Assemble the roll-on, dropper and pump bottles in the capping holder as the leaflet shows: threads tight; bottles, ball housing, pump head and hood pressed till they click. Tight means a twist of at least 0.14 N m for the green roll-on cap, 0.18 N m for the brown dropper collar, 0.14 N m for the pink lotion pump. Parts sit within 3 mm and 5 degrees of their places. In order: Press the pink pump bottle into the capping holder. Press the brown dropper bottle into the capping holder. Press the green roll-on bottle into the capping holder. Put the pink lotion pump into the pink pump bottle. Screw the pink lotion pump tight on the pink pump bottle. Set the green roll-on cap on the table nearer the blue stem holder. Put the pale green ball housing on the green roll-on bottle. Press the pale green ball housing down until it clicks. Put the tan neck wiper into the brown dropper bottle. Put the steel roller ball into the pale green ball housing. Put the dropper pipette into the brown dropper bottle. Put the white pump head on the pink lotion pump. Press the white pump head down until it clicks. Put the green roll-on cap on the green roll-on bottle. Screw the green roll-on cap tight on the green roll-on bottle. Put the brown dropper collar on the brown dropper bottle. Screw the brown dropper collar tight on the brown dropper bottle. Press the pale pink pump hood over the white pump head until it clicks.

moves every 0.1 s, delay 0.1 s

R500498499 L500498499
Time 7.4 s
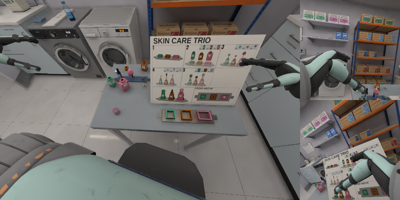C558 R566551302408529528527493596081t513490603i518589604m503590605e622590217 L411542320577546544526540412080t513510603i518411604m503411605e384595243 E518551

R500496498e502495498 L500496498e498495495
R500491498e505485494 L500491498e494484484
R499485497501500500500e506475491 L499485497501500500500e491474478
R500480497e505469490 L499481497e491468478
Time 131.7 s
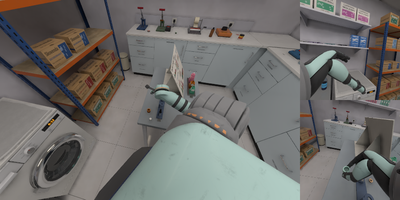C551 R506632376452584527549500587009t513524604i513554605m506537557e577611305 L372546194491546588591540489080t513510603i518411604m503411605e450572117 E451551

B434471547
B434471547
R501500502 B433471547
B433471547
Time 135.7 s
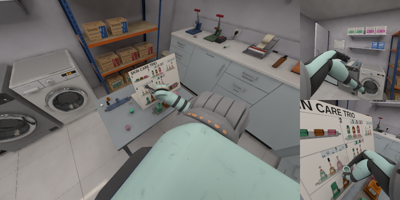C551 R505632376452584527549500587009t513524604i513554605m506537557e574611303 L371546193490546588591540489080t513510603i518411604m503411605e448573116 E451551

hold
hold
hold
hold
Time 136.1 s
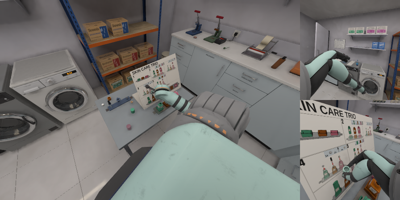C551 R506632377452584527549500587009t513524604i513554605m506537557e577611305 L372546194491546588591540489080t513510603i518411604m503411605e450572117 E451551

hold
hold
R503499495498496497500
R508500490497492493500
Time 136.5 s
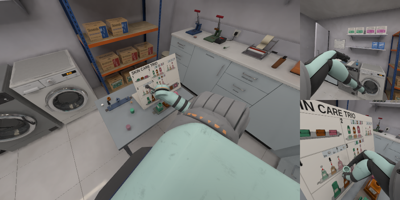C551 R506632376452584527549500587009t513524604i513554605m506537557e576611304 L372546194490546588591540489080t513510603i518411604m503411605e450572117 E451551

R511502487496489491500
R512502485495487490500
R514502482495486489500
R516503479496486488500e524478500
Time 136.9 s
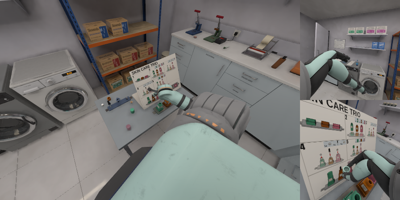C551 R510633370460590515535500594009t513524604i513554605m506537557e583606305 L372546194491546588591540489080t513510603i518411604m503411605e449572117 E451551

R515504480497486488500e522477501
R512505483497487488500e517480502
R509507487498490490500
R506508492499493494500
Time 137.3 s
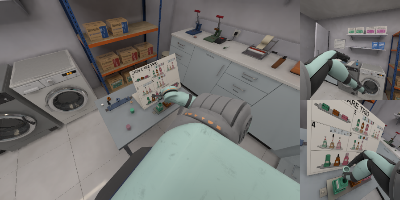C551 R517635361475597504515499599009t513524604i513554605m506537557e592597305 L372546194491546588591540489080t513510603i518411604m503411605e449572117 E451551

R503505496499496497500
hold
hold
hold
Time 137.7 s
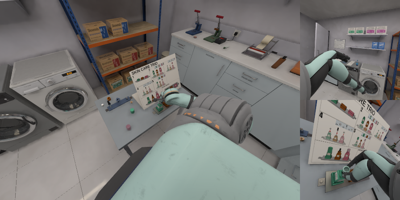C551 R519638359481598502508500600009t513524604i513554605m506537557e594594304 L372546194490546588591540489080t513510603i518411604m503411605e449573117 E451551

hold
R499503502
R500506503499500499500
R500505502
R499502501
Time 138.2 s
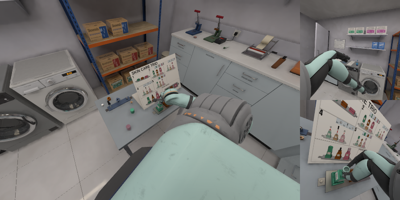C551 R520640359482598501508500600009t513524604i513554605m506537557e594595305 L372546194491546588591540489080t513510603i518411604m503411605e449573117 E451551

R498500501
R497500501
hold
R498499501500501501500
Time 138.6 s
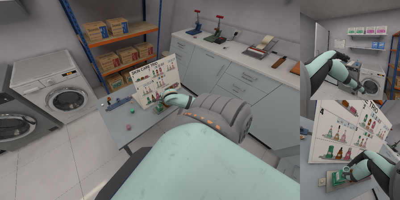C551 R519641359482598501508500600009t513524604i513554605m506537557e593596305 L372546194491546588591540489080t513510603i518411604m503411605e449573117 E451551

R500500501500500507500
R503501501501500513500
R505501500501500516500
R505501500502500517500
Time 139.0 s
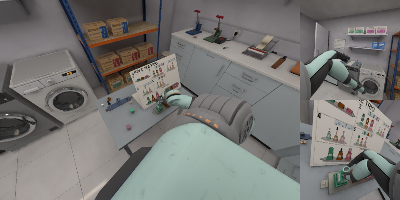C551 R519641359469595502509501600009t513524604i513554605m506537557e596594302 L372546194491546588591540489080t513510603i518411604m503411605e450573117 E451551

R505502500502500517500i501495499
R504502501501500516500
R502502501501500510500i501496499
R501502501
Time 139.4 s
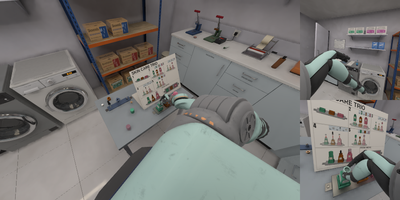C551 R520642359448585503508501600009t513524604i513554605m506537557e600592293 L372546194490546588591540489080t513510603i518411604m503411605e449573117 E451551

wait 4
Rt500502500i500498500
Rt499500500i500499500
Rt500499500i500501500
Rt500498500i500502500
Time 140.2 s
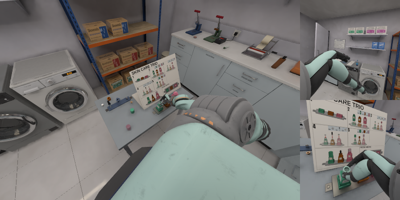C551 R521642359447584504508501600010t513523605i513554606m506537557e601592291 L372546194491546588591540489080t513510603i518411604m503411605e449573117 E451551

Rt500498500i500503500
Rt500497500i500503500
Rt500498500m500500501
Ri500502500m500499503
Rm500499504
Ri499501500m500500504
R499497501
